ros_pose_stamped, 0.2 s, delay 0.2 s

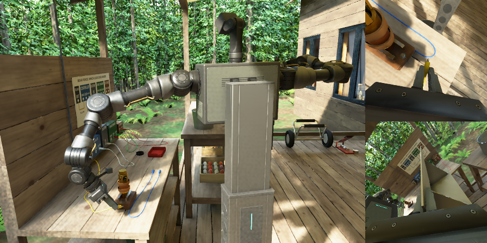R 483 -328 1365, 30 91 -29, 76 -42 -50, 3. L -109 589 879, 8 -56 -82, -99 -16 1, 11. Base. Camera -1148 442 1471, 96 -15 -23, -16 -99 -3
right_pose: {position: {x: 0.4828, y: -0.3280, z: 1.3648}, orientation: {x: -0.757, y: -0.273, z: -0.369, w: 0.466}}
right_gripper: {position: 0.0028}
left_pose: {position: {x: -0.1087, y: 0.5885, z: 0.8793}, orientation: {x: 0.729, y: -0.616, z: 0.224, w: 0.196}}
left_gripper: {position: 0.0115}
base: {forward: 0.0000, left: 0.0000, turn_left: 0.000}

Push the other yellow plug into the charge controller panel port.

right_pose: {position: {x: 0.4829, y: -0.3281, z: 1.3656}, orientation: {x: -0.753, y: -0.271, z: -0.372, w: 0.471}}
right_gripper: {position: 0.0000}
left_pose: {position: {x: -0.0414, y: 0.6204, z: 0.9070}, orientation: {x: 0.823, y: -0.505, z: 0.211, w: 0.154}}
left_gripper: {position: 0.0013}
base: {forward: 0.0001, left: 0.0000, turn_left: 0.000}
